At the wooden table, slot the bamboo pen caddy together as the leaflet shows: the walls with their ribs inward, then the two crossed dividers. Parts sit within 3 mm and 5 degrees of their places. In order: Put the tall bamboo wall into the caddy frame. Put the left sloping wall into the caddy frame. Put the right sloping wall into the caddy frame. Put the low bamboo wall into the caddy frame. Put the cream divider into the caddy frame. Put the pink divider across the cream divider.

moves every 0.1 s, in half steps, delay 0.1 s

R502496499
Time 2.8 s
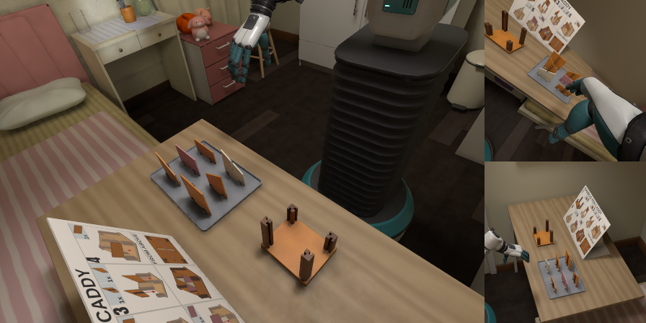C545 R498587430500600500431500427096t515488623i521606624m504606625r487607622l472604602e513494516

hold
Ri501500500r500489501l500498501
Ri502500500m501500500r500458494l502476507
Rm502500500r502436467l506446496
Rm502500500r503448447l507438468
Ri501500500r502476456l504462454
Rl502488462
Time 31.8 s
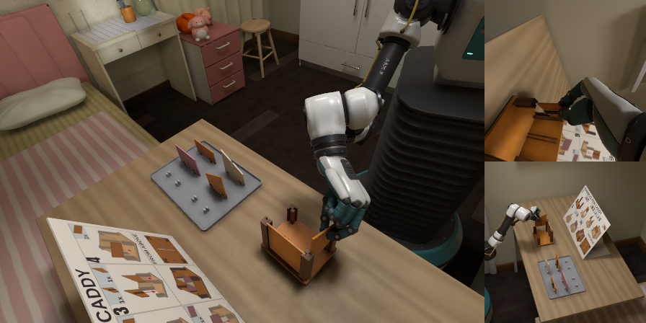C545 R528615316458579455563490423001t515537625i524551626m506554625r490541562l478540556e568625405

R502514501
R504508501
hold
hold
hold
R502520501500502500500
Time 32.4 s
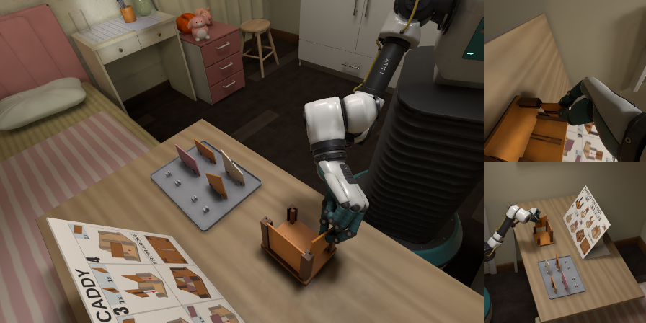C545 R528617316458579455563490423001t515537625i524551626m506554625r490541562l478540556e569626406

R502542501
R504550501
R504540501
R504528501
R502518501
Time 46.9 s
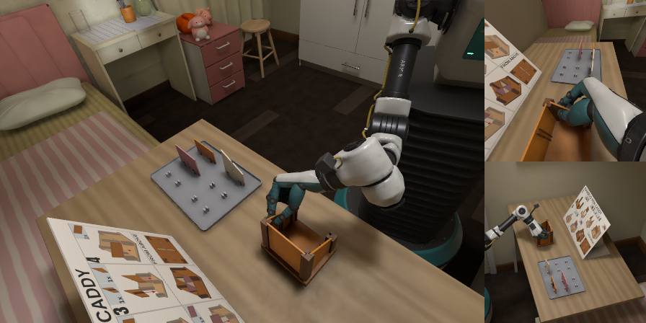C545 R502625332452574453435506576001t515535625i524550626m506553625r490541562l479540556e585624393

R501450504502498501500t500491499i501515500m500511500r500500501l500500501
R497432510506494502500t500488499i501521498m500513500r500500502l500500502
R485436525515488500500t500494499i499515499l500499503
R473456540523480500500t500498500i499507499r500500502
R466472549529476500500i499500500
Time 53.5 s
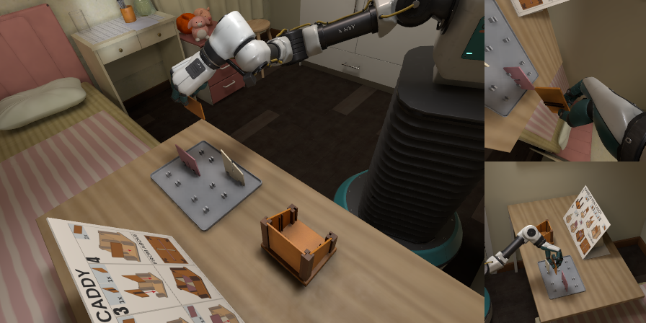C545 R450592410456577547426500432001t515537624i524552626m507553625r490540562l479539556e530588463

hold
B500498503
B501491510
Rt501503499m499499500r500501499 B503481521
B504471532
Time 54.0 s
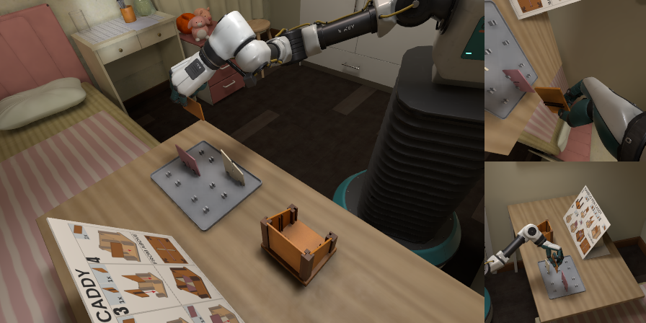C545 R449591407455576547428500431001t515537624i524552626m507553625r490540562l479539556e528588462

R496502501 B505463541
B506456549
B508451555
B508449557
B509448558
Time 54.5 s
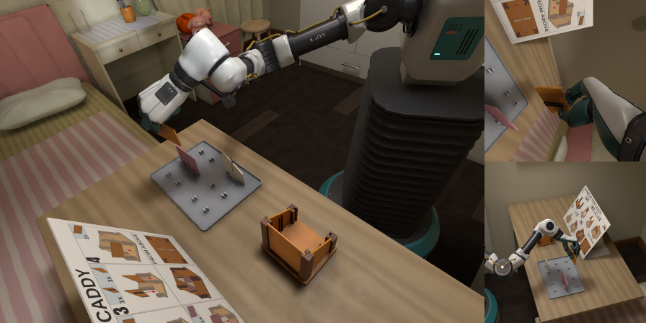C545 R434592379448577538441500420001t515536624i524552626m506553625r490541561l479539556e506588448

B508450557
B508452554
B507457549
B505464540
B503473531
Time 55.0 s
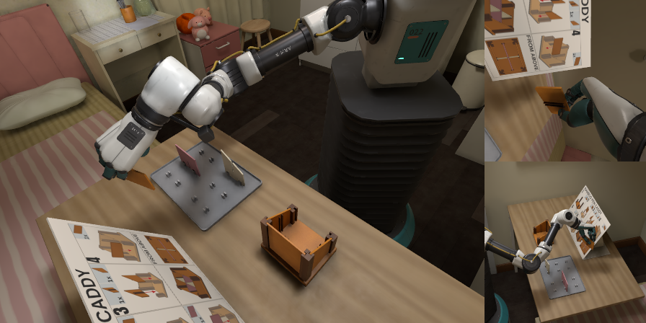C545 R424593343442577527458500409001t515537624i524552626m506553625r490541561l479539556e480588424

B502482520
B501492509
hold
hold
hold
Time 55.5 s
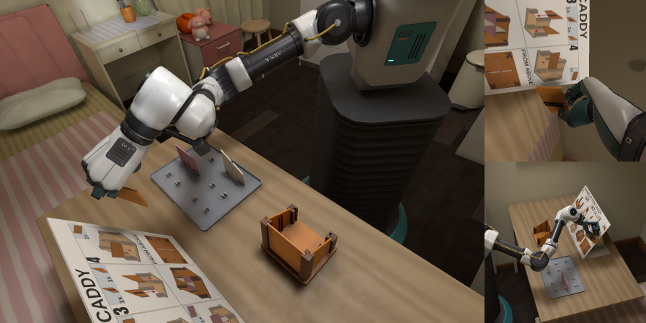C545 R424592334440576524462500407001t515537624i524552626m506553625r490541561l479539556e473588416

hold
hold
hold
hold
R503480503
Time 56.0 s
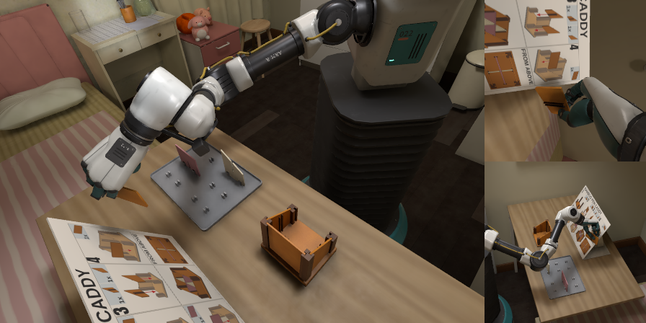C545 R423592334440577524462500407001t515537624i524552626m506553625r490541561l479539556e473588416

R503462503
R508434500500494500500
R518414496500488500500
R534412490500476500500
R548428482500466500500
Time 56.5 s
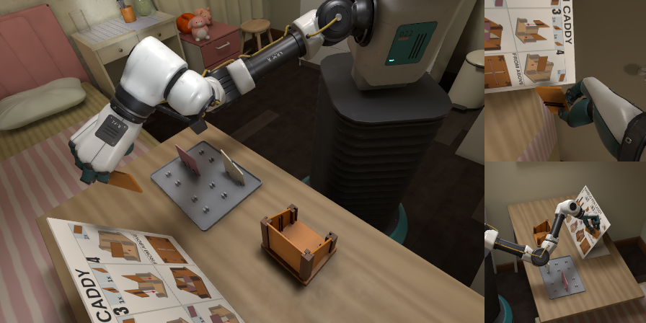C545 R426579333439577521468500405001t515536624i524552626m506553625r490541561l479539556e474588410

R553446479500462500500
R552460475500462500500
R553472473500460500500
R553478473501460498500
R552482475501460498500
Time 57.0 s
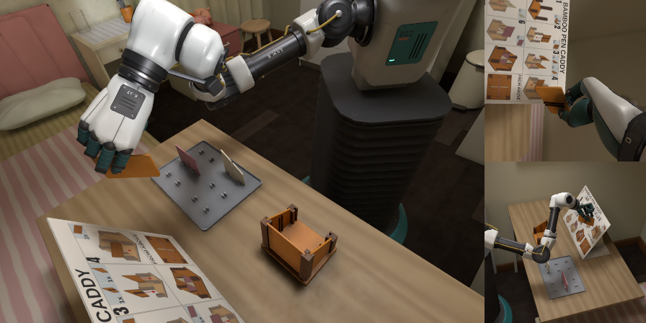C545 R438568326436576500501500400001t515536624i524552626m506553625r490541561l479539556e474584408

R552484475499460498500
R552488477498460499500
R551490479500460500500
R553492479501460498500
R553494479501460498500
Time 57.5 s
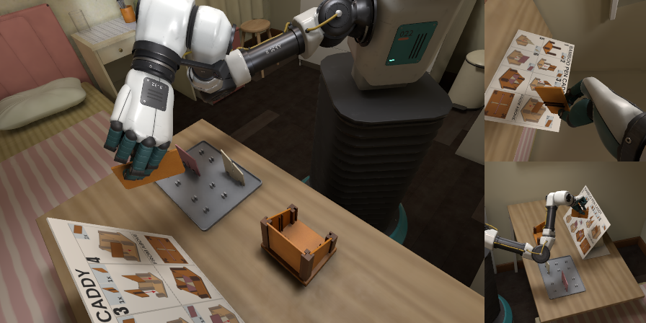C545 R451566319440577478536501407001t515536624i524552626m506553625r490541561l479539556e472580411

R550496485499462498500
R549498486499462498500
R550500491501460498500
R552502491500460500500
R552504493500460500500
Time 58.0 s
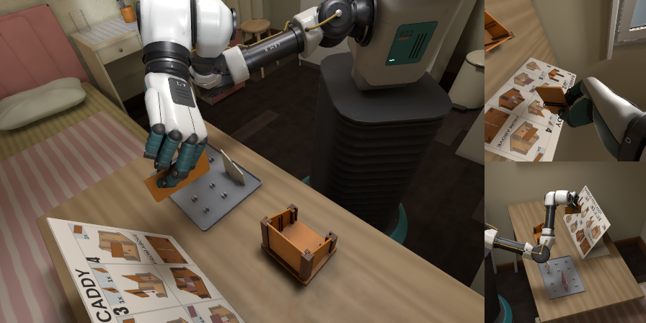C545 R465567315452578459566500424001t515536624i524552626m506553625r490541561l479539556e471578412

R551504495501460498500
R552506498501460498500
R552508500499460498500
R551510503499460498500
R550510505501460498500
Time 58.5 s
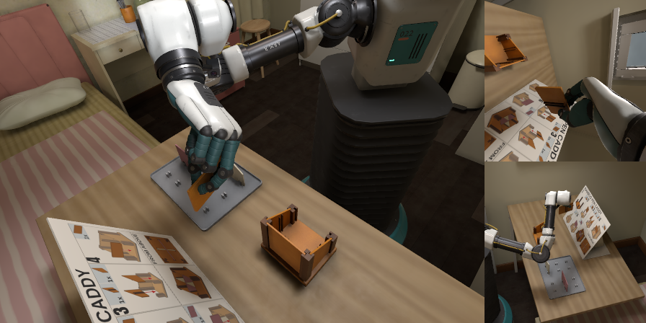C545 R478569313470578445588499452001t515536624i524552626m506553625r490541561l479539556e471577412

R550514507500460500500
R552516508500460500500
R553518512501460498500t500503500i499497499
R552516514501462498500
R551520518501462498500
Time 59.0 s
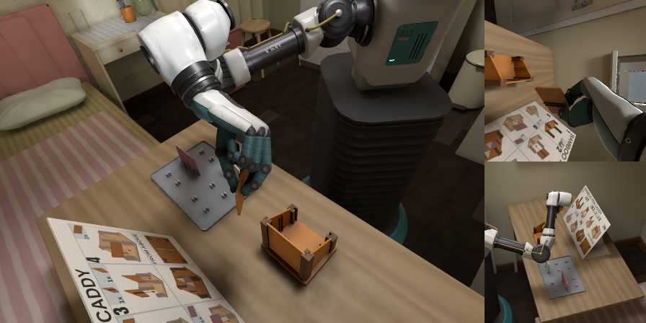C545 R491574314492578438599499485001t515536624i524552626m506553625r490541561l479539556e472579411

R551522518500460500500
R552526520502460501500
R552528520501460498500
R552532522501460498500
R551534524500460500500
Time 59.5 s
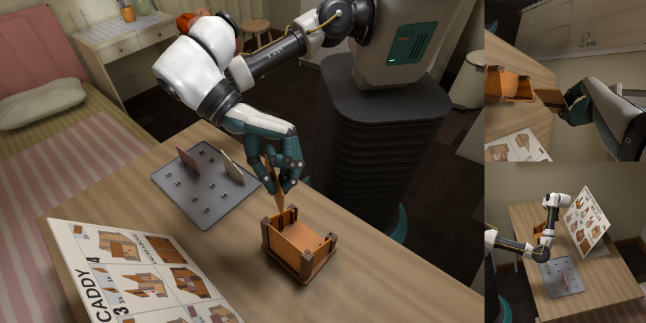C545 R505581319514578439598498520001t514536624i524552625m506553626r490541561l479539556e474583407

R553540527502460501500
R553546527502462501500
R553556525501462498500
R552564522501462498500
R547578519500464500500
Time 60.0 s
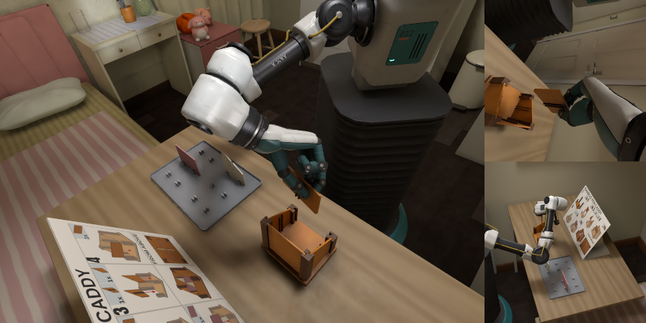C545 R519594325534578447585498552001t514536624i524552625m506553626r490541561l479539556e478592404

R539584515500468500500
R528580510500480500500
R517568505502488501500
R507546504
R504526501
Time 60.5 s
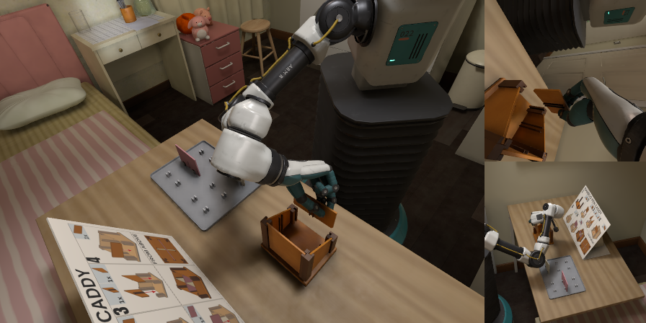C545 R527614328544578456573497568001t514536624i524552625m506553626r490541561l479539556e486605402

R501510502
hold
hold
hold
R502498501501506498500
R500502500502510494500
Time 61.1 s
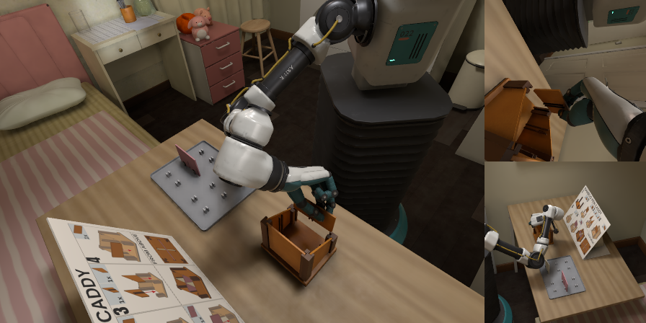C545 R527617328544578456573497568001t514536624i524552625m506553626r490541561l479539556e488607403

R499506502
R501510502
R503514503
R504516501
R502510501
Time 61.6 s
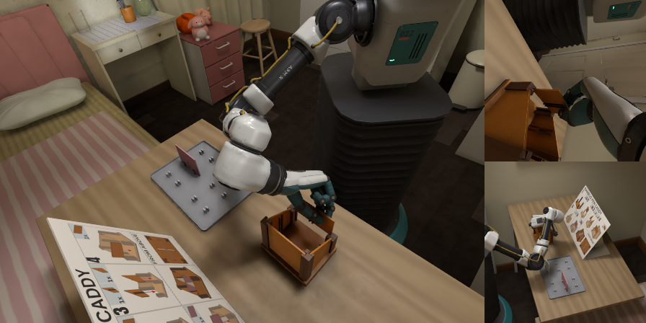C545 R527620328544577455576495565001t514536624i524552625m506553626r490541561l479539556e487608405

hold
R501496502
hold
hold
R501520502499502498500
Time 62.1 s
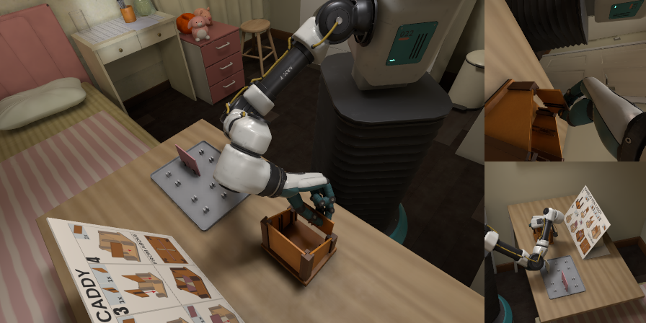C545 R527621328544577455576495565001t514536624i524552625m506553626r490541561l479539556e487608406

R501542504497502497500t500504499i500499500
R501550504
R501540502498500499500
R502528501
R502518501
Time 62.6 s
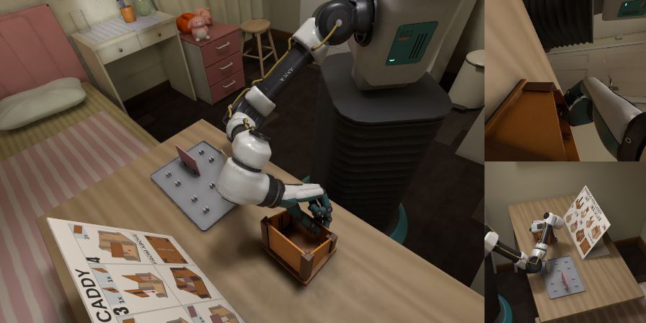C545 R526631328545576453576494565001t514536624i524552626m506553626r490541561l479539556e488612409

hold
R501500502
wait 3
R502496501t501502500
R502492501t501500500i500499500m500499500
R504486501t500498500i500502500m500502500
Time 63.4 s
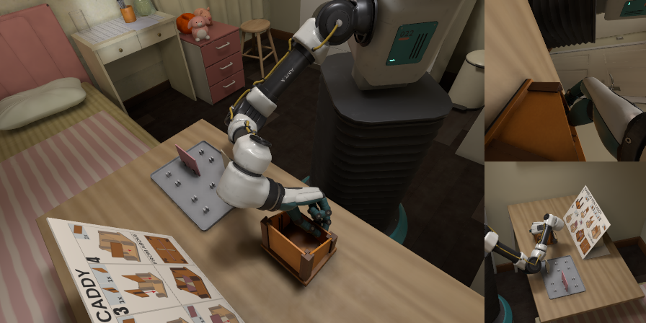C545 R526633328545576453576494565001t514536624i524552626m506553626r490541561l479539556e489613409

R503476503t500496500i500505500m500505500
R501458502t500490500i501516501m500512500r500500501l500500501
R501444502t501489500i500515500m500513500r500500502l500500502
R501446502t501493500r500499503
R502458501t501498500i499503499r500500502l500500502
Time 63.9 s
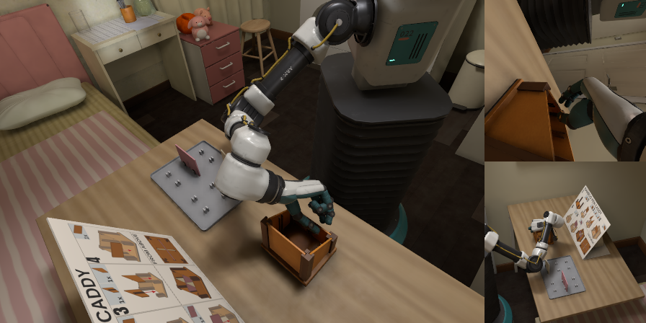C545 R526626328545576453576495564022t514528625i525565627m506564626r490541562l479539557e487610408

R502476501r500500502
Rr500500502l500500501
hold
hold
B497501500
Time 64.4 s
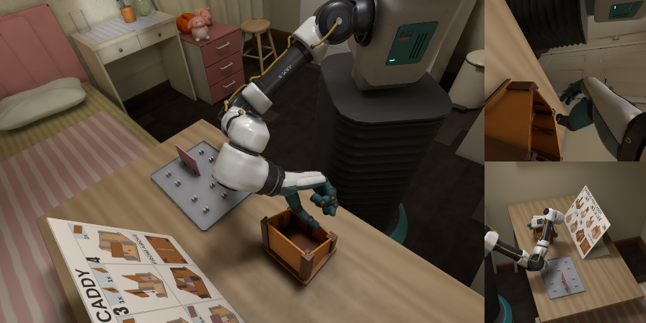C545 R526621328545576453576495565027t515526625i524568626m506568626r490540566l478539559e486607407

B490505500
B479511500
B468517500
B458522499
B450526499
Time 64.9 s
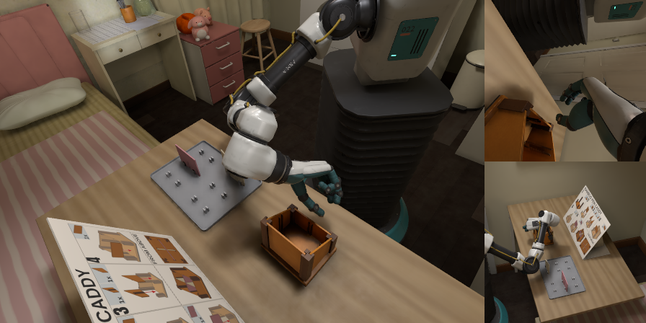C545 R532621338545576453576494565027t515526625i524568626m506568626r490540566l478539559e490607415

B445529499
B444530499
B443530499
B445528500
B449527500
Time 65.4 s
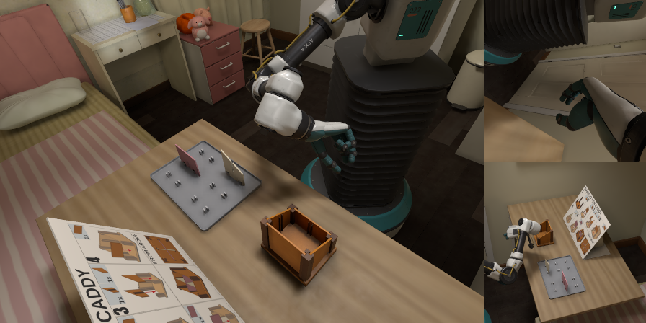C545 R548621367545576453576495564027t515526625i524568626m506568626r490540566l478539559e506607443

B456523499
B464519499
B474513500
B486508500
hold
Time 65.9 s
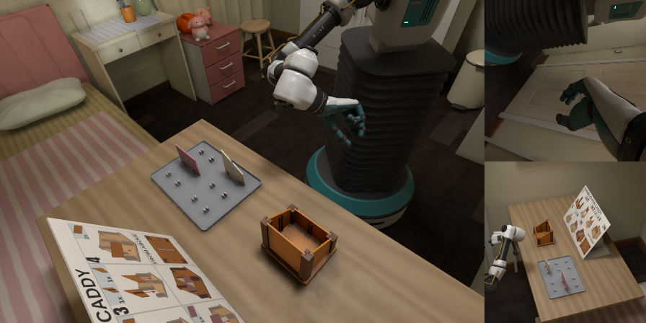C545 R559620387545576453577495564027t515526625i524568626m506568626r490540566l478539559e518607465

hold
hold
hold
hold
hold
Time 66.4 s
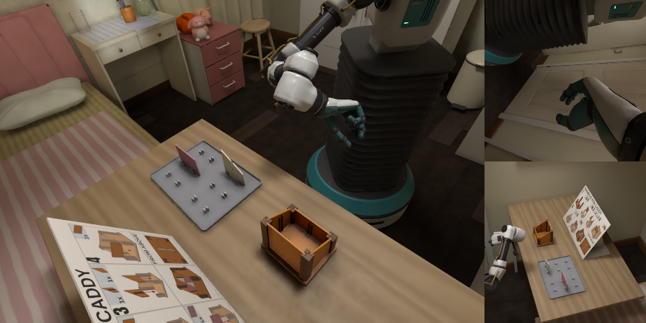C545 R559621387545576453577494564027t515526625i524568626m506568626r490540566l478539559e519607466

hold
hold
hold
hold
R499486502500504500500
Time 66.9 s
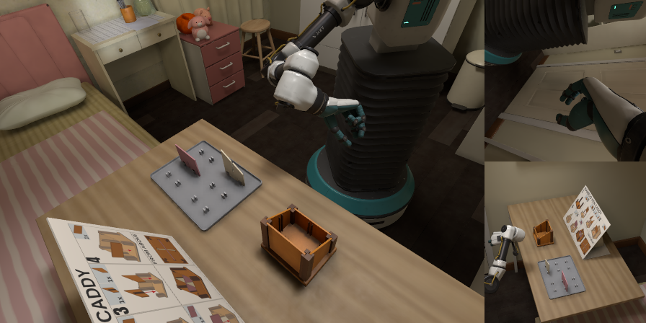C545 R559621387545576453577494564027t515526625i524568626m506568626r490540566l478539559e519607466

R493478502499510502500
R483474502499520504500
R473474499498532506500
R469476494500536506500
R470478488502538509500
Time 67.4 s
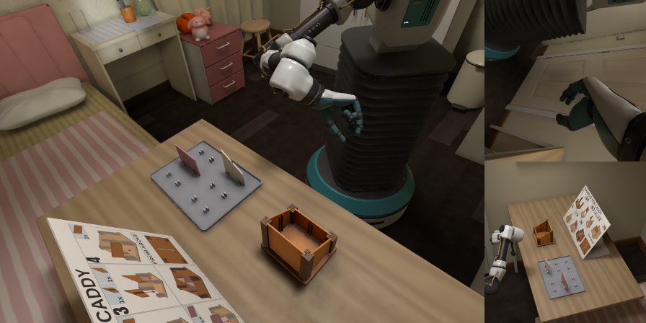C545 R554616386534577446587497550027t515526625i524568626m506568626r490540566l478539559e513600471

R472482480503538511500
R473486478505538514500
R475488477505536514500
R477488477505536514500
R479488480504536516500
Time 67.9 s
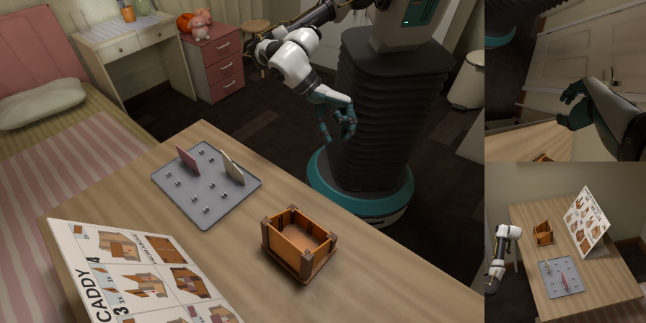C545 R546613381507581442598505520027t515526625i524568626m506568626r490540566l478539559e509593476

R478490482502538515500
R479490484500538515500
R478492488498536514500
R480492490498536514500
R479494492496538514500
